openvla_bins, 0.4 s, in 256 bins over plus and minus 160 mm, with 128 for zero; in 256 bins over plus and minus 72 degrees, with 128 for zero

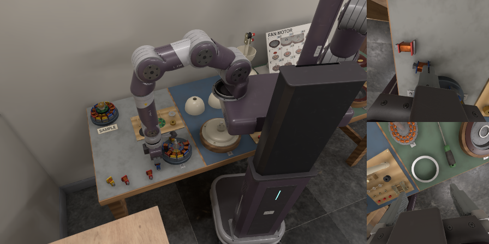R 682 -220 1162, 3 68 73, 100 -8 3, 94. L -117 169 1116, 3 68 73, -24 -71 67, 2. Base. Camera 967, -3 -68 -73

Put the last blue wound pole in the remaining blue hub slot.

128 128 128 128 128 128 255 128 124 125 128 128 128 0 128 128 128
